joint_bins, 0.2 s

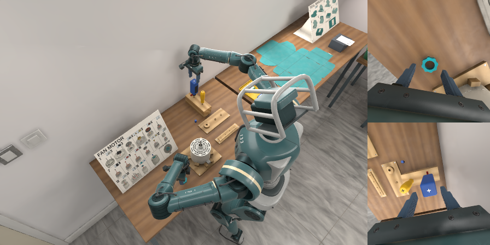R joints 96 36 -96 54 -85 91 -56, 605 -318 1032, 1 1 -100, 96 -27 0, 58. L joints 85 51 -118 120 -110 65 -78, 348 204 834, 0 1 -100, 45 -89 0, 64. Torso joints 428. Base. Camera -11 625 2147, 35 -46 -82, -83 -56 -4

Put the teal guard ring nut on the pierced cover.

128 128 128 128 128 128 128 134 119 123 126 121 121 122 132 148 128 128 128 128
